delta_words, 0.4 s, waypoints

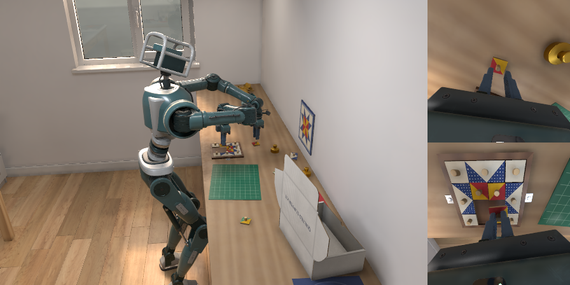R 26 956 1965, -5 100 -1, 28 0 -96, 10. L 227 970 2066, 0 100 0, 32 0 -95, 24. Base. Camera 1026, -1 44 90, 100 3 0

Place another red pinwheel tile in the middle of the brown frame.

R left 1 down 12 away 43 tipaway 1 cw 5 tipright 2 close 10 L right 0 B500500500
